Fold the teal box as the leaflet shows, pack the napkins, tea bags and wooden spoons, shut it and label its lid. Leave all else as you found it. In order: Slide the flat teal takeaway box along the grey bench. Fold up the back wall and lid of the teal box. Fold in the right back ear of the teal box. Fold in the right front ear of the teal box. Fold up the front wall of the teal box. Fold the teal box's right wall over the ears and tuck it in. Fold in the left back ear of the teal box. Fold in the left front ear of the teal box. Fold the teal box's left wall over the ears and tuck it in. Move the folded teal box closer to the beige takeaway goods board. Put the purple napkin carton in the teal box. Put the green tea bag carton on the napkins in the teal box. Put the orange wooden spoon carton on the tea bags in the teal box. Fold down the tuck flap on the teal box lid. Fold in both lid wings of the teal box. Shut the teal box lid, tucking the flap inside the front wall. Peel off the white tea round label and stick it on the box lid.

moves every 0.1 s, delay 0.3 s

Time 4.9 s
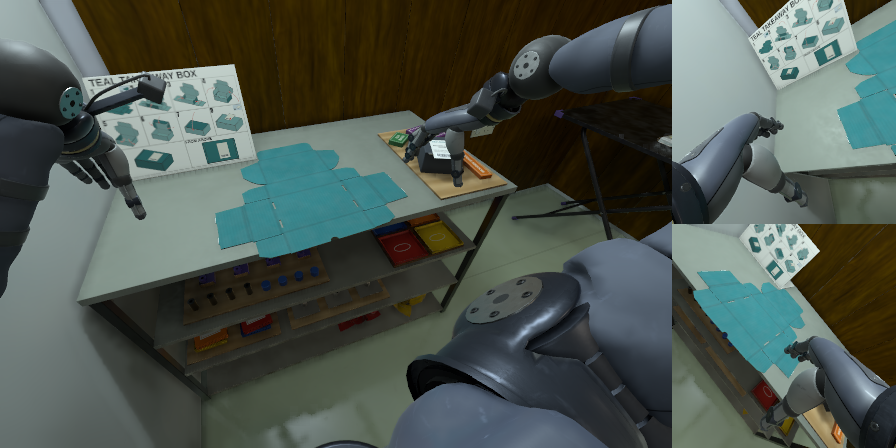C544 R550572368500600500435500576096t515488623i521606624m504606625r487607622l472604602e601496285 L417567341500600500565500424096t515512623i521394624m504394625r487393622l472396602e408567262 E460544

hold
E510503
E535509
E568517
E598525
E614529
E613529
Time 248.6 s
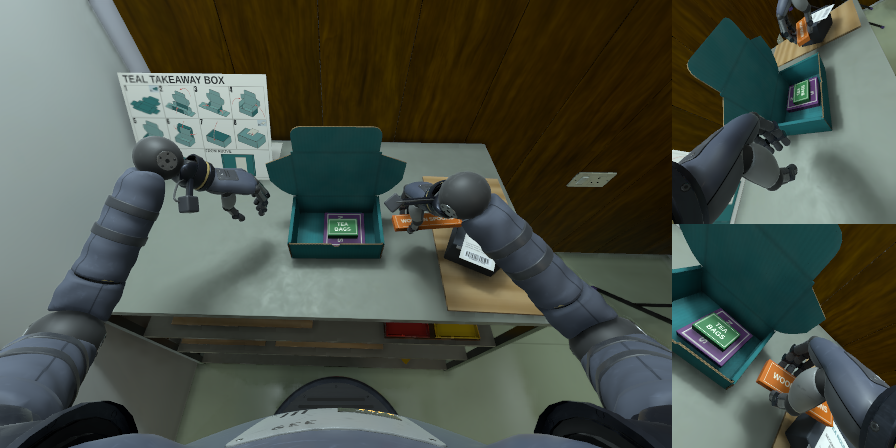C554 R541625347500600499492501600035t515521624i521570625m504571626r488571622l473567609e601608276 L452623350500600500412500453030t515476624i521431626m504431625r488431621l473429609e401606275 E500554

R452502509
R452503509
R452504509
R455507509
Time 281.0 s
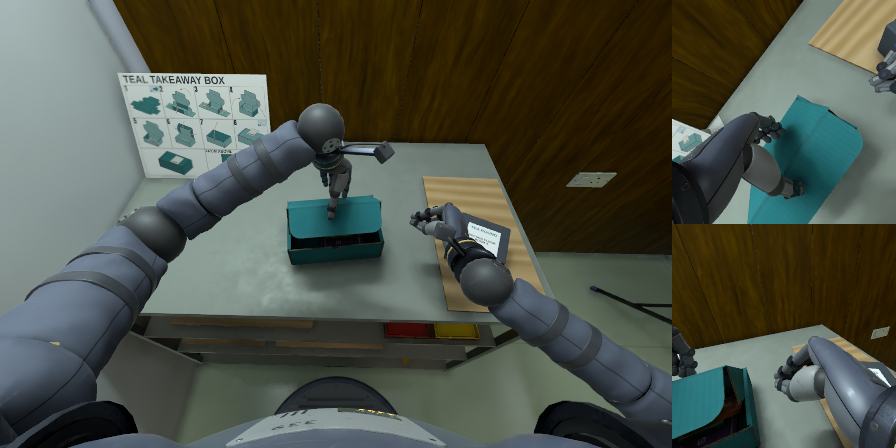C554 R548620343450569552552476582000t514541624i521550625m504552624r488551621l473553609e619605244 L503616351492596472474471408079t515500625i521406625m504406625r488406621l472404607e431587309 E500554

R507498511500486488500t501502499
R503499513501486489500t501503499i500501500
R501501513502486489500t501503499i500501500
R501501513502485489500
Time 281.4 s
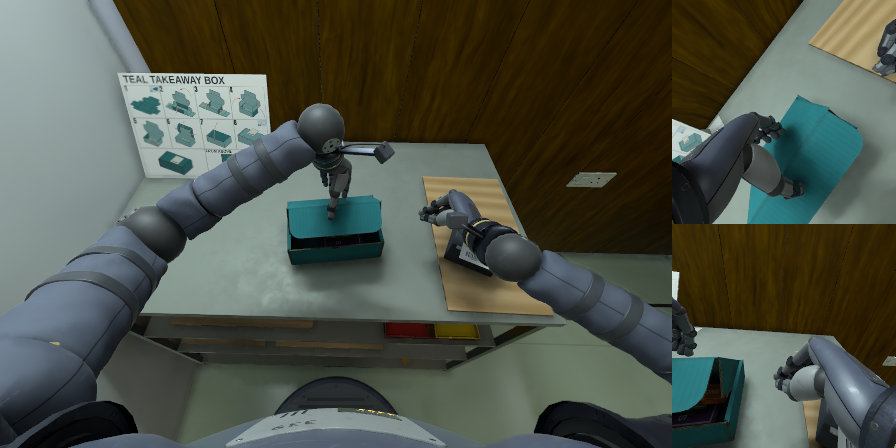C554 R553619346455580539529472591000t514541625i521549625m504550625r488551621l473553609e628591251 L503616351492596472474471408079t515500625i521406625m504406625r488406621l472404607e431587309 E500554

R501501514502485489500
R501500514503486489500
R501500513503486489500 Lt500498499
R501501513502485488500i500502500
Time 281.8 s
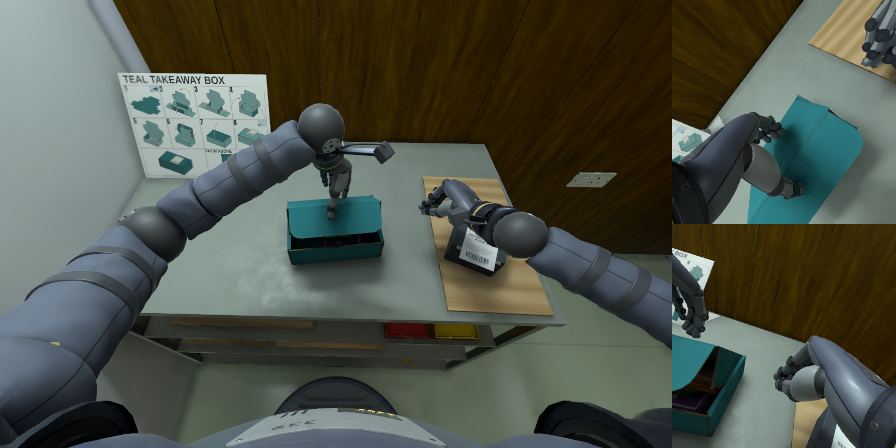C554 R554619352461586532503467594000t514540624i521549625m504550625r488551621l473553609e631584257 L503616351492596472474471408079t515500625i521406625m504406625r488406621l472404607e431587309 E500554

R500501513502485488500
R500500514503486489500
R500501514503486489500i501501500
R499502515502485490500 Lt501499501
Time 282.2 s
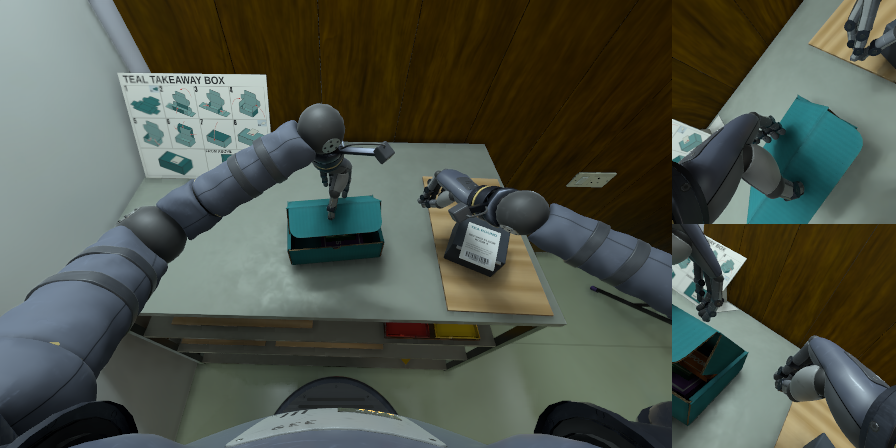C554 R555620358470591527477465591000t514540624i521549625m504550625r488551621l473553609e631579264 L503616351492596472474471408079t515500624i521406625m504406625r488406621l472404607e431587309 E500554

R492505523500484493500
R483509533497483497500i500502500 Lt501499501
R476511541495484501500
R471512544493485504500
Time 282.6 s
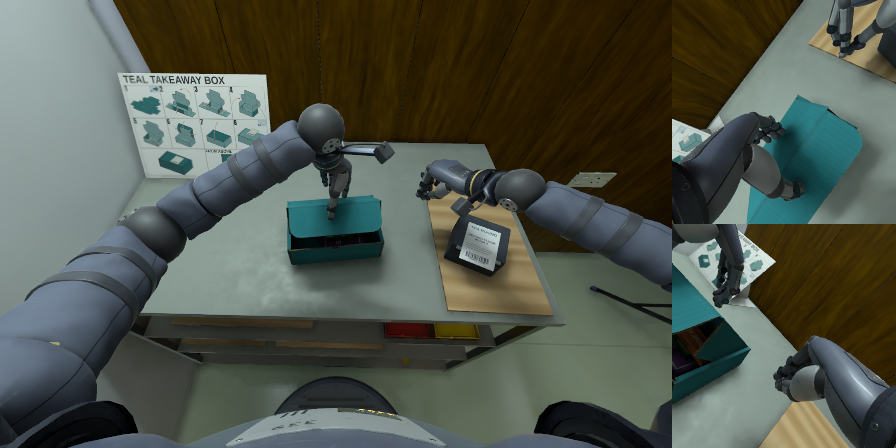C554 R554621364478594525452468582000t514540625i522549625m504550625r488551621l473553609e629574272 L503616351492596472474471408079t515500624i521406625m504406625r488406621l472404607e431587309 E500554

R467514539493487506500 Lt500499500
R463515532494488506500
R460518519495491504500
R458519507497495502500e463510519
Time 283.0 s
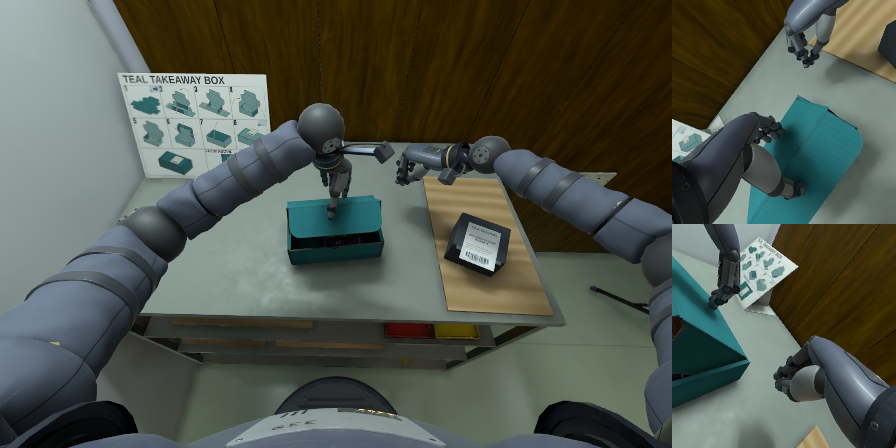C554 R543626381471595510435473571000t514540625i522549625m504550625r488551621l473553609e616575290 L503616351492596472474471408079t515501624i521406625m504406625r488406621l472404607e431586309 E500554

R458519500498498501500e471508512
R457518496499499501500e473509509
R459519495499499501500e474509506 Lt500499501
R464517495499498501500t500503499
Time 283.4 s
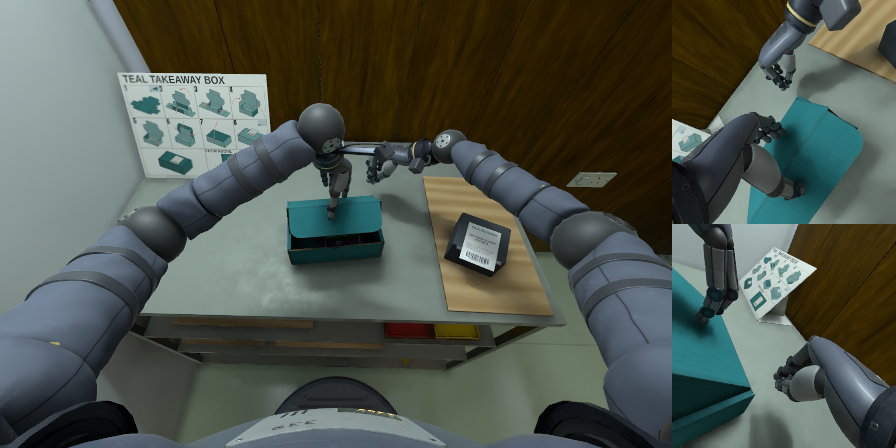C554 R525634388465594500428474564000t514540625i522549625m504550625r488551621l473553609e595582303 L503616351492596472474470408080t515501624i521406625m504406625r488406621l472404607e431586309 E500554

R475511493
R487505489499500500500
R496502491
R500500496500500500500
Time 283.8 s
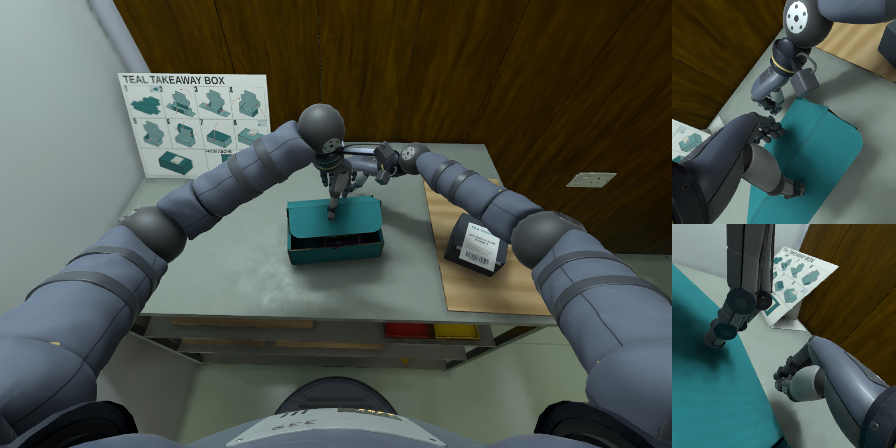C554 R508641385464593497427474563000t513541624i522549625m504550625r488551621l473553609e583586306 L503616351492596472474470408079t515501625i521406625m504406625r488406621l472404607e431587309 E500554

hold
R500500500 Lt500499499
hold
hold
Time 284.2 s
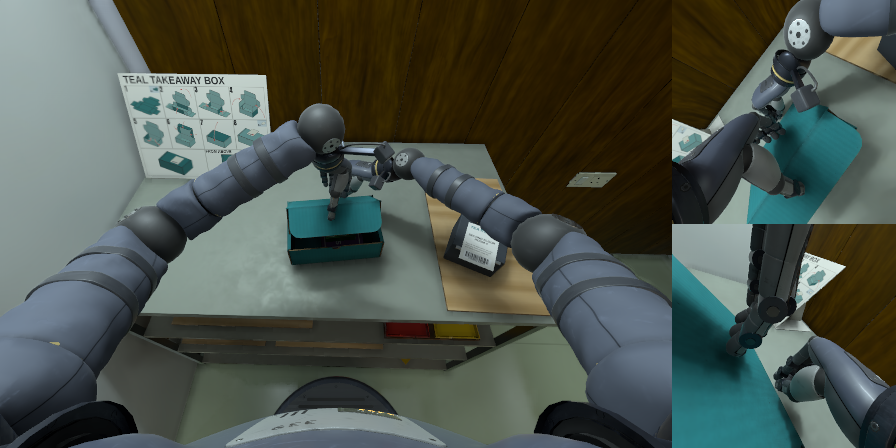C554 R505642383464593496427474563000t513540624i522549625m504550625r488551621l473553609e583587306 L503616351492596472474470408079t515500625i521406625m504406625r488406621l472404607e431587309 E500554

Rt501503499
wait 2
Rt501504499
hold
R498500500500499500500 L499500499501499500500t500497500i500501500m500501500r500501500l500501500
R494500498500496500500 L498501497503496499500t500497501
R490500496500494500500t501503499 L496503494505494499500t500497501
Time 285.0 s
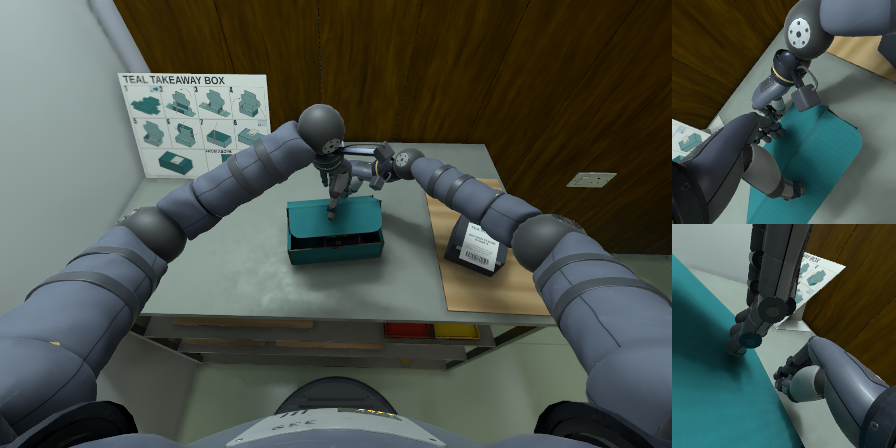C554 R506642383464593496427474563000t514541624i522549625m504550625r488551621l473553609e584587306 L503616351492596472474471408079t515501624i521406625m504406625r488406621l472404607e431587309 E500554

R488500495500493500500 L496503493506493499500
R488499495500493500500 L496503493507493499500t500497500i500502500m500501500r500501500l500501501
L498505494508496498500
L499507496509499498500t500499500r500505500l500504502
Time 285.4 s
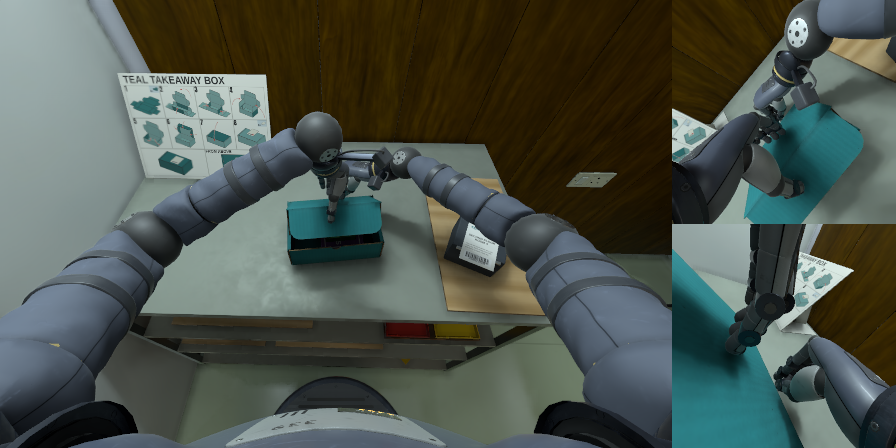C554 R503642381464593494423474558000t514541624i522549625m504550625r488551621l473553609e581588306 L502617350495597476480476405077t515499625i521407625m504407625r488407621l472406607e429588308 E500554

L500507496509500499500i500501500m500502500r499502500
L500508496510500499500t500499500i500502500m500501500r499504500l500504501e489505493
L499509497512500498500t500492500i500505500m500502500r500504500l500504501
L498509497513500498500
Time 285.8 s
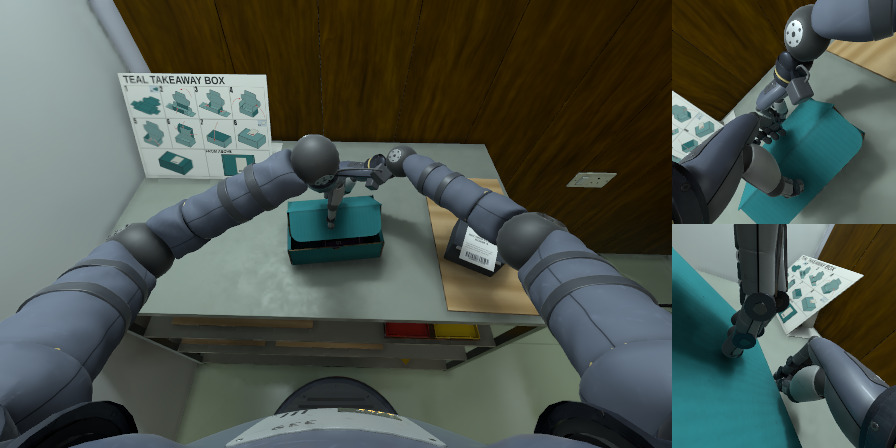C554 R500642380465593492420474555000t514541624i522549625m504550625r488551621l473553609e578588307 L501618348498599488484488402074t515497624i521409625m504408625r488410621l472408608e425591305 E500554

L499509497513500498500t500491500i500504500m500502500r500503500l500502500
L499509498512500498500t500492500i500504500m500503500r500504500l500503500
L499509499512500498500t500493500i500504500m500504500r500504500l500503500
L499509499512500498500t500493500i500504500m500504500r500504500l500503500
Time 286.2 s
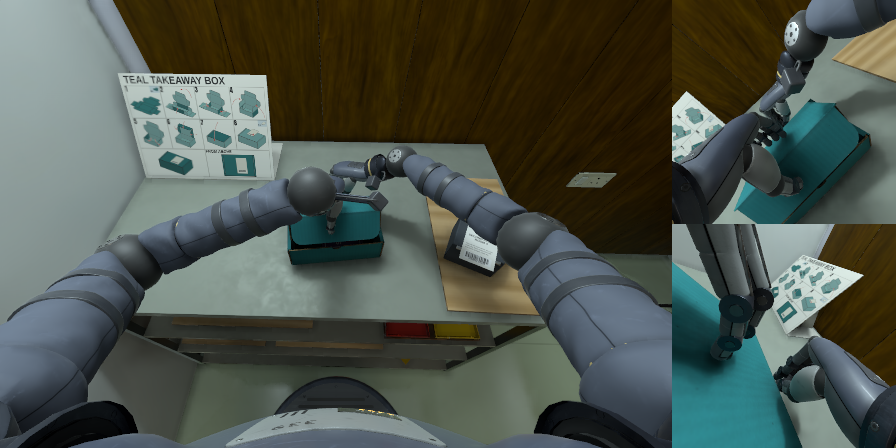C554 R500642380465593492420474555000t514541624i522549625m504550625r488551621l473553609e578588307 L501622347501600506484506401067t515494624i520413625m504410625r488414621l472412609e421594301 E500554

L499509500510500498500t500493500i500504500m500504500r500503500l500503500
L499509501508500499500
Rt501503499 L499509501507500499500t499500500i501499500m500503500r500498500l500499500
L499508500506500499500t500501500l500497500
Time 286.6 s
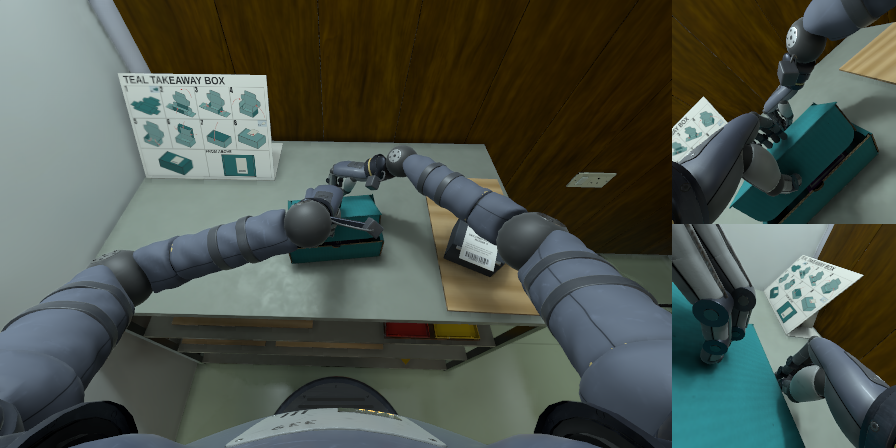C554 R500642381465593492420474555000t513541624i522549625m504550625r488551621l473553609e578588307 L501625347504597523485523404058t515489624i520418625m504414625r488419621l472417609e417598296 E500554

L500507500506500499500
Rt501503499 L500507499505500500500
R500501500 L500505500503500500500t499497500
Li500500501
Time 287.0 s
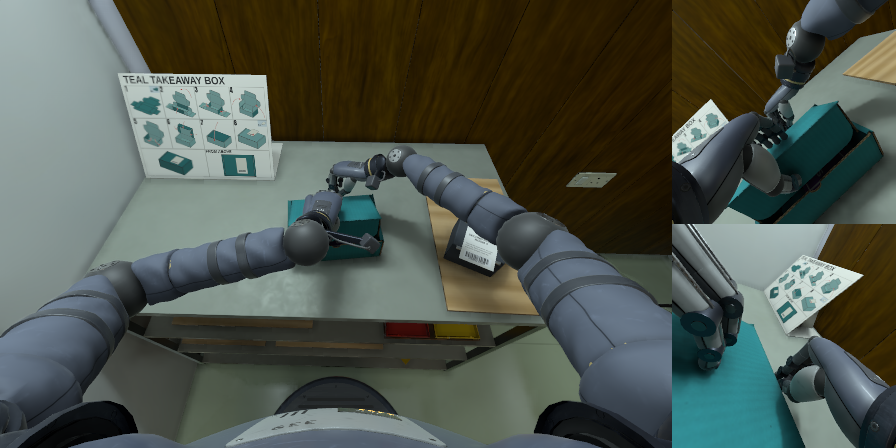C554 R500642381465593492420474555000t513541624i522549625m504550625r488551621l473553609e578588307 L501628347505595532485532407058t515491624i521418625m504417625r488417621l472416609e415601293 E500554

Rt501504499 Lt499496500
hold
Lt499495500
Rt501503499
Lt499494501
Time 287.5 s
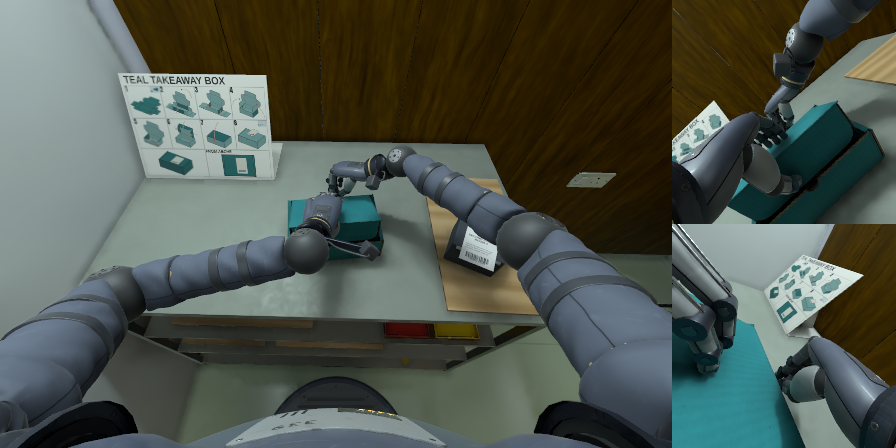C554 R500642381465593492420474555000t513541624i522549625m504550625r488551621l473553609e578588308 L501629347506593535485536408059t515491624i521417626m504418625r488417621l472415609e415603291 E500554

hold
hold
Lt500497500r500504500l500504500
Lt501493499i500503499m500502500r500505500l500505500
L499503502501500500500
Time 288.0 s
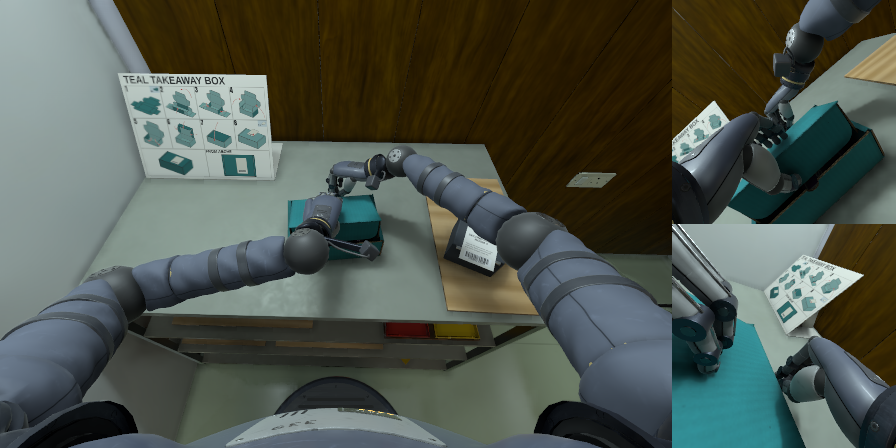C554 R500642381465593492420474555000t513541624i522549625m504550625r488551621l473553609e578588308 L501629347506593535486536408057t515489625i521417626m504418625r488417621l472415609e415603291 E500554

L499505502502501500500t500494500i500503500m500501500
L499506501502501500500t500498500i500501500r500499500l500499500
L499506500502500500500t500500501r500499500l500499500
L499506500502500500500t500501500i500499500m500499500r500498500l500498500
